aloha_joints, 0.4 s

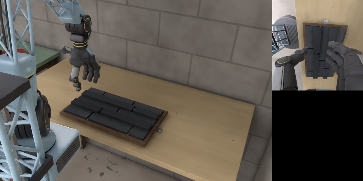R joints -31 3 -27 136 3 39 7, 469 32 176, 3 0 -100, 99 -10 3, 63, tips 0 -45 176, 30 42 178, 0 42 178, -30 42 178. Torso joints 438. Base. Camera -466 -561 836, 79 29 -54, 36 -93 2
[-0.535, 0.059, -0.472, 2.379, 0.047, 0.684, 0.130, 0.41, 0.000, -0.045, 0.176, 0.030, 0.042, 0.178, 0.000, 0.042, 0.178, -0.030, 0.042, 0.178, 0.438, 0.000, 0.000, 0.000]

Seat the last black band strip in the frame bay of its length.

done
